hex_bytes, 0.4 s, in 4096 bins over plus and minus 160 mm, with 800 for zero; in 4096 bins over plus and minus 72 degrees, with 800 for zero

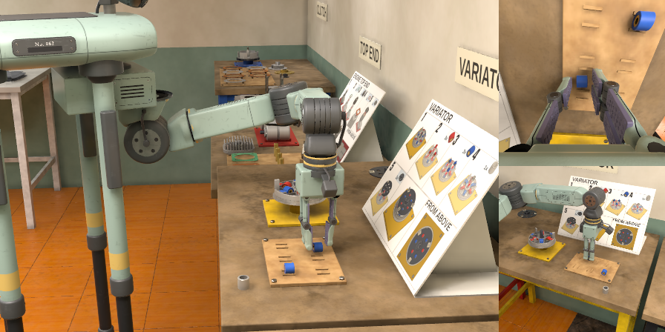R 129 513 1179, 0 100 0, -99 0 -15, 30. Base. Camera 555, 0 30 96, 100 1 0

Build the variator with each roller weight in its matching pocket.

800800800800800800E33800800800
